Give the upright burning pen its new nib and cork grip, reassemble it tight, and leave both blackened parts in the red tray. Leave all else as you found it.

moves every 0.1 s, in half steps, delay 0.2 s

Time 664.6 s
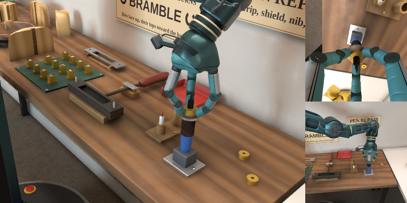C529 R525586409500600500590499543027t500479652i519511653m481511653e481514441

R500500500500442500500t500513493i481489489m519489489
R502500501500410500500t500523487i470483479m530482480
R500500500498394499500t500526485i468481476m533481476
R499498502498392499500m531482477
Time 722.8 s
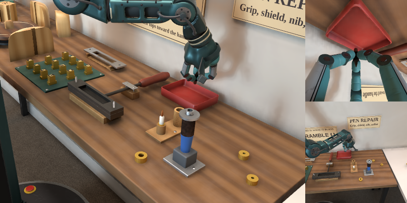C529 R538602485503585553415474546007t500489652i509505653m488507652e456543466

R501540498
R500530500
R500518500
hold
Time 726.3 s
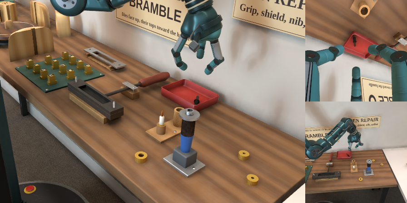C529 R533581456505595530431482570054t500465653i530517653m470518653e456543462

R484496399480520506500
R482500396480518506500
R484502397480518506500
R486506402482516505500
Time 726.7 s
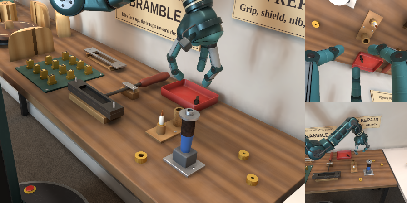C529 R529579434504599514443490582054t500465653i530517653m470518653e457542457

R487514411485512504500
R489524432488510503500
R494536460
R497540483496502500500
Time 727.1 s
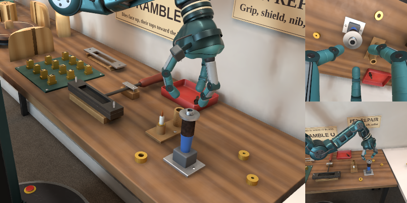C529 R526581413500600502453498588054t500465653i530517653m470518653e458540451

R498538495
R500526500
R499512502
hold
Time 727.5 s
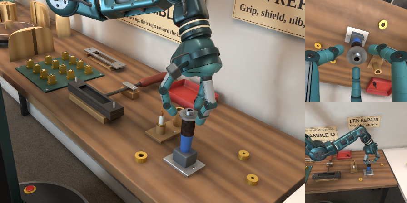C529 R525589409500600500454500589054t500465653i530517653m470518653e457540450

hold
Rt500503500i497498500m503498500
Rt500505500i495497500m505497500
Rt500505500
Rt500505500i495497500m505497500
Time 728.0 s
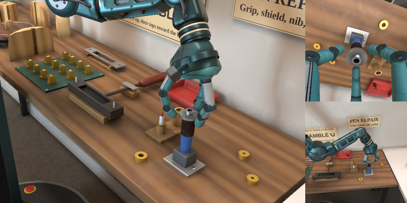C529 R525590409500600500454500589051t500466653i529517653m471517653e457540451

Rt500505500i495497500m505497500
Rt500505500i495497500m505497500
Rt500502499i497498499m502499499
Rt500505498i493496497m506496497
Rt500508497i489494495m511494495
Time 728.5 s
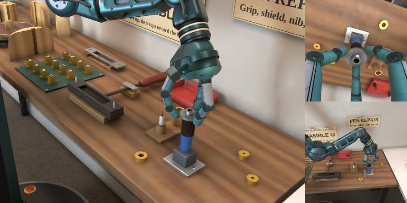C529 R525590409500600500454500589040t500472653i524514653m476514653e457540451

Rt500509497i488493495m512493495
hold
R500490500
R500476500
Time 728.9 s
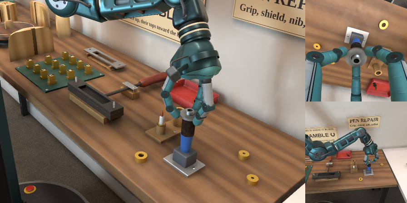C529 R525590409500600500454500589038t500472653i523513653m476514652e457540451

R502464501
R497460501
R486460502
R468464503
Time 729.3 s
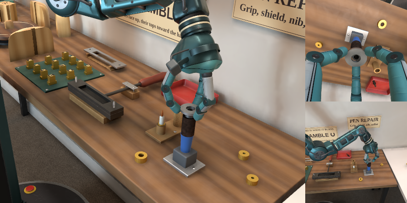C529 R525586409500600500454500589038t500473652i523513653m477514652e457540450

R441478505
R419498506
R416530507
R427556507
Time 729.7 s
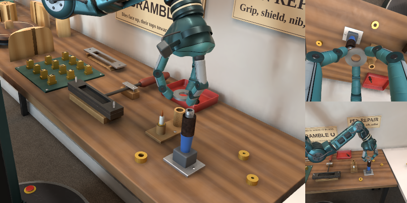C529 R519579410500600500454501589038t500473652i523513653m477514652e453543451

R447578505
R466590503502498501500
R481592503
R488586501
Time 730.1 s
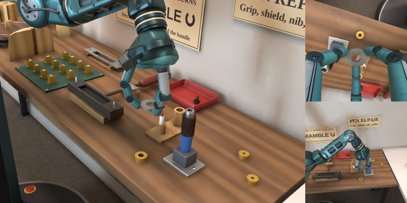C529 R503589412500600500454500589038t500473652i523513653m477514652e438549456

R496566500
R498544499498500499500
R500522500
hold
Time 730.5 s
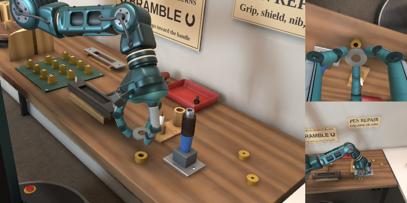C529 R500606412500600501453499588038t500473652i523513653m477514652e434551458

hold
hold
R500522500
R498544499
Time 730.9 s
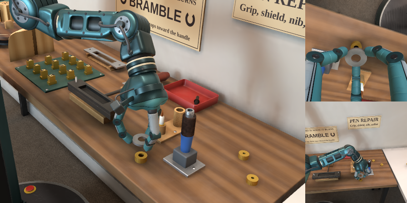C529 R500609412500600500453500588038t500473652i523513653m477514652e433551458

R498548499
R501538498
R500522500
R500508500
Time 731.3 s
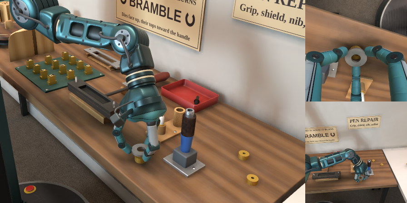C529 R500617412500600500453500588038t500473652i523513653m477514652e434551458

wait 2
Rt500507498i491495497m508495497
Rt500502499i497498499m503498499
Rt500499500i501500500m499500500
Ri501501500m499501500
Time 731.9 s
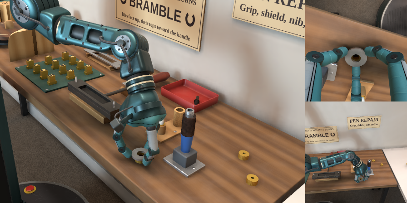C529 R500619412500600500453500588038t500473652i523513653m476514652e434551458

Rt500498500i502501500m498501500
Rt500497500i502501500m498501500
Rt500494500i505503500m496503500
Rt500496500
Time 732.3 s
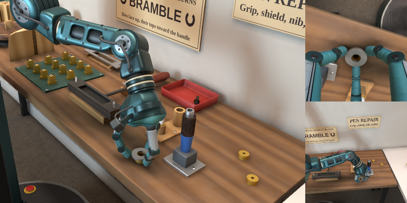C529 R500619412500600500453500588043t500470653i525515653m474515653e434551458

hold
hold
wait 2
R500494500
R500470500
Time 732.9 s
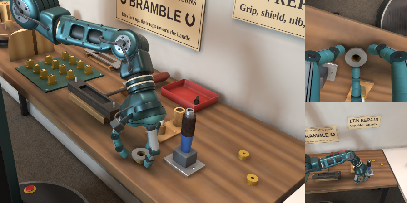C529 R500619412500600500453500588052t500466653i530517653m470517653e434551458

R500442500
R503418499
R504406500
R513400499
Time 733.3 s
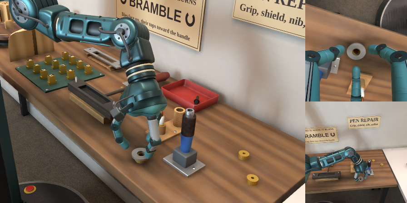C529 R500611412500600500453500588052t500466653i530517653m470517653e433551458

R522400499
R538406497500502500500
R554418496
R573444493
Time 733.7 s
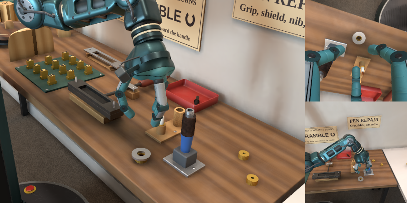C529 R504590412500600500453500588052t500466653i530517653m470517653e437550457

R585472491
R578502493
R561524496500502500500
R531544499
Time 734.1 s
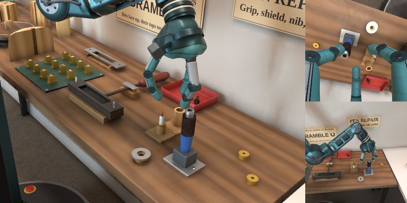C529 R519580410500600500454500589052t500466653i530517653m470517653e452543452

R511554500
R500550500
R498536499
R498518499
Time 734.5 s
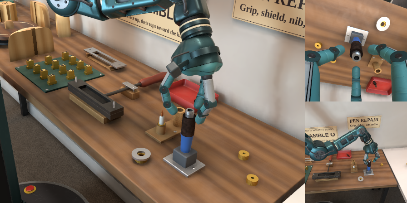C529 R525589410500600500455500589052t500466653i530517653m470517653e457540450

R500506500
hold
hold
Rt500503500i496498500m503498500
Rt500506500i494497500m505497500
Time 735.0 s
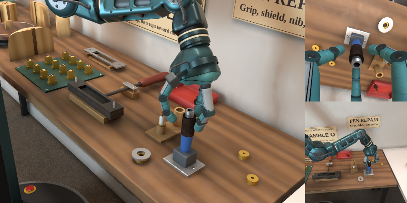C529 R525593409500600500455500589052t500466653i530517653m470517653e456540451

hold
Rt500505500i494497499m505497500
Rt500505500i494497499m505497500
Rt500505500i495497500m505497500
Rt500505500i495497500m505497500
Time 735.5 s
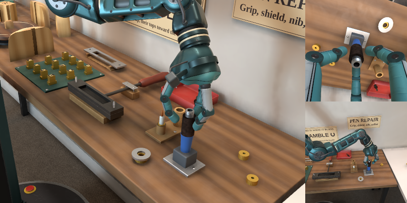C529 R525593410500600500455500589040t500472653i525514653m475514653e456541451

Rt500505500i496497500m505497500
Rt500505500i495497500m505497500
Rt500505500i498499500m505497500
Rt500503499i496498498m503498498
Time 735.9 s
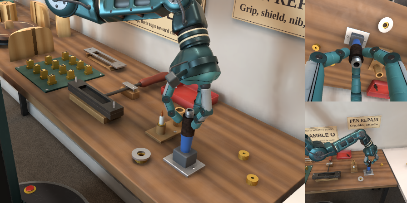C529 R525593410500600500455500589028t500478653i519511653m481511653e456541451

Rt500506497i492495496m508495496
Rt500509495i487492493m512493493
Rt500510495i487492493m513493493
R500498500
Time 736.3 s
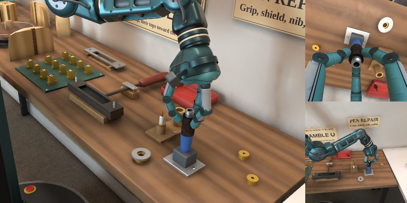C529 R525593410500600500455500589024t500480653i518510653m483510653e456541451

R500482500
R500462500
R500450500
R500446500
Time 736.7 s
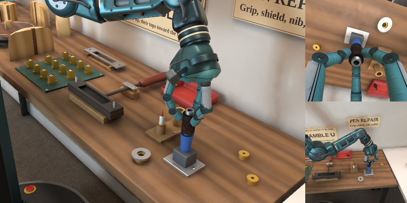C529 R525590409500600500455500589023t500480652i517510652m483510652e456540451

R500442500
R500442504500498500500
R501452522500494500500
R504466545499490497500
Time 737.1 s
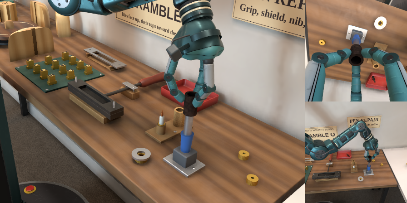C529 R525578410500600500455501589023t500480652i517510652m483510652e458539450

R505480572500486496500
R504488594499482493500
R504492605498476490500
R505496607499474488500
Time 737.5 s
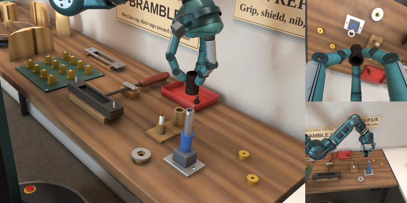C529 R526572421503600499448502585023t500480652i517510652m483510652e458540454

R506500605499472488500
R507504604499472488500
R506508605499470488500
R506512605499470487500
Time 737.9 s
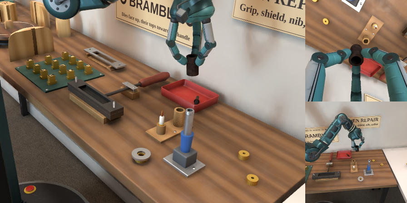C529 R528571443512599498432509573023t500480652i517510652m483510652e452545463

R507518604499470487500
R505524603499470487500
R505534598499470488500
R504544594499470488500
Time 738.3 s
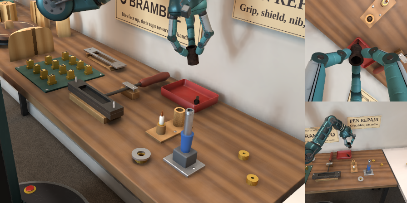C529 R530574466521598500419518557023t500480652i517510652m483510652e445548470

R504560585499472488500
R503572571499476488500
R503582552500478489500
R501584533500482491500
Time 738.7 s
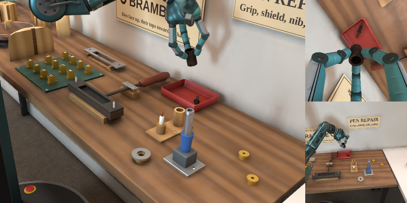C529 R531585485529596503411525538023t500480652i517510652m483510652e438550474

R500570515501488494500
R500550504502492496500
R501524498
hold
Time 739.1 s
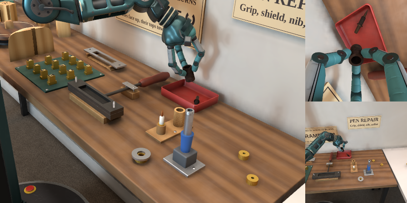C529 R532600492533594506409530528023t500480652i517510652m483510652e433552474

R500500500
hold
R500502500
R501514498
R501528498
R500536500498500499500
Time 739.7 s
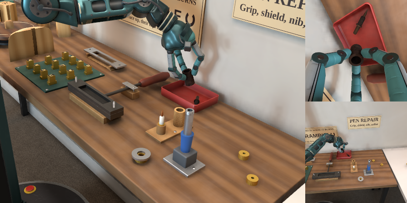C529 R532603492534594507409531527023t500480652i517510652m483510652e433552474

R500536500
R500530500
R500522500
R500512500
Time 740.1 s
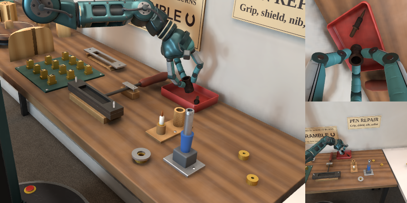C529 R532609492534594506409531527023t500480652i517510652m483510652e433552474

hold
hold
Rt500507497i491494496m509495496
Rt500502499i497498499m503498499
Rt500499500i501500500m499500500
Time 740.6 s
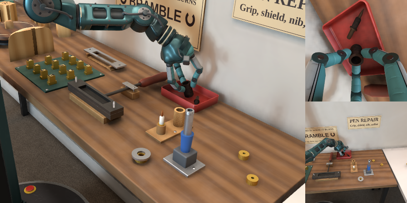C529 R532612492534594506409531527023t500480652i517510652m483510652e434551474

Rt500499500i501501500m499501500
Rt500498500i501501500m499501500
Rt500498500i502501500m498501500
Rt500494500i505503500m495503500
Rm495503500
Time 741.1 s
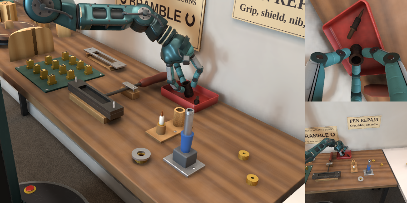C529 R532612492534594506409531527027t500478652i519511653m481511653e434551474

hold
Rt500498500
hold
hold
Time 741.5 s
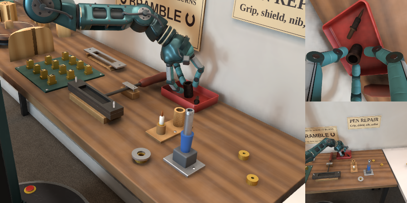C529 R532612492534594506409531527038t500473653i523514653m477513653e434551474

R500498500
R500490500
R500478500
R500466500
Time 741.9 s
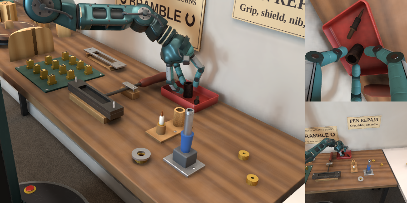C529 R532612492534594506409531527039t500472653i524514653m476514653e434551474

R499458497499502502500
R497452481501512507500
R496450463502524510500
R494460438504536515500
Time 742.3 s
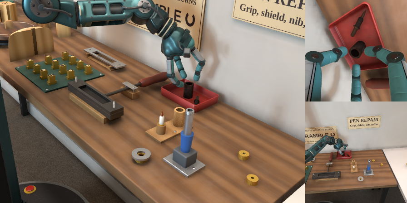C529 R532606491534594506409531527039t500472653i524514653m476514653e433552474

R490474419505546519500
R489484412504550521500
R488492414504550521500
R488498414503550523500
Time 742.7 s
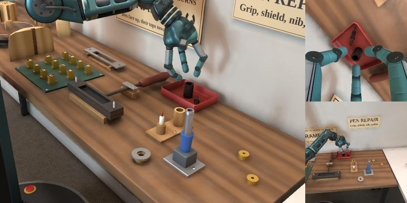C529 R530598479525597502416521550039t500472653i524514653m476514653e436551473

R489502412503550523500
R488508414502546521500
R489516421502540516500
R494524445501526512500
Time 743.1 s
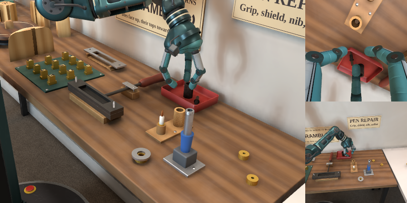C529 R527597461509600499437506578039t500472653i524514653m476514653e445548471

R497528472501514507500
R498518490
hold
R499500502498500499500
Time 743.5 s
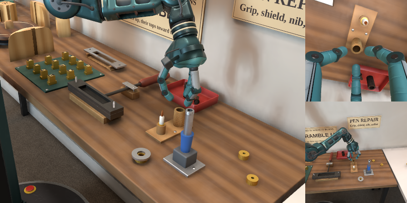C529 R525602449500600500454500589039t500472653i524514653m476514653e451546467

hold
hold
R500524500
R499544502
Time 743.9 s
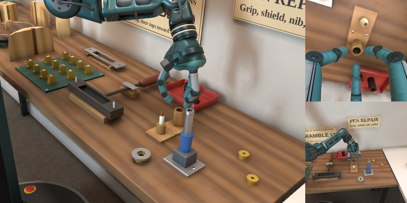C529 R524602448500600500455500589039t500472653i524514653m476514653e451546467

R500548504
R501538503
R499522502
hold
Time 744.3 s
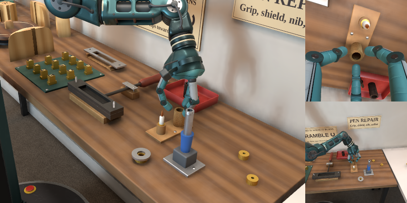C529 R524609449500600500455500589039t500472653i524514653m476514653e451546467

R500500500
hold
Rt500503500i497498500m503498500
Rt500505500i495497500m505497500
Rt500505500
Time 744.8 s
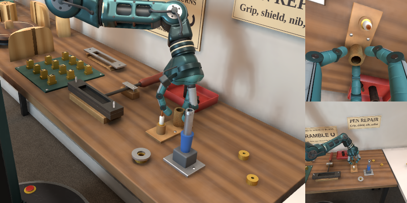C529 R524612449500600500455500589039t500472653i524514653m476514653e451545467

Rt500505500i495497500m505497500
Rt500505500i495497500m505497500
Rt500505500i495497500m505497500
Rt500502499i497498498m503498498
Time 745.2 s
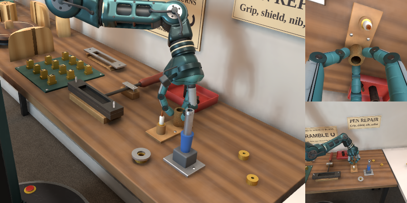C529 R524612449500600500455500589027t500478653i519511653m481511653e451545467

Rt500505498i492496496m508496496
Rt500509496i488493493m512493493
Rt500510495i487492493m513492493
R500498500
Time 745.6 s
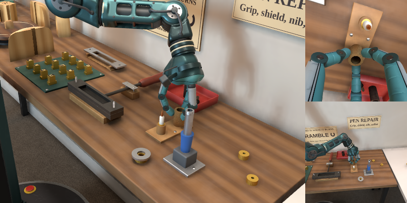C529 R524612449500600500455500589024t500479653i517510653m483510653e451545467

R500488500
R500476500t500509496
R500462500
R500448500
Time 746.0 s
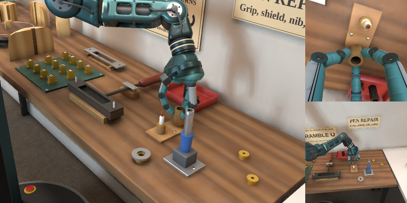C529 R524610449500600500455500589023t500480652i517510652m483510652e451546467

R500426496
R500406491
R502396481
R502398470
